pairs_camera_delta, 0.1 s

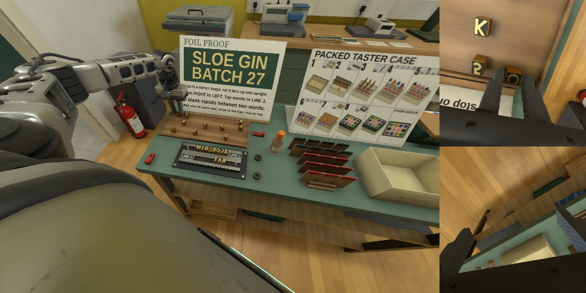R 418 155 129, 0 62 79, -85 -41 32, 110. L -189 -160 658, 0 61 79, -98 -16 13, 25. Base. Head 31 52. Camera 453, 0 -62 -79

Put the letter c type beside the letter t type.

R: position x=+0 y=+0 z=+0 | L: position x=+0 y=+4 z=+5 rotation rx=+0.0 ry=+0.0 rz=+0.0 | base forward=+0 left=+0 turn_left=+0.0 | head pan=-0.1 tilt=+0.0
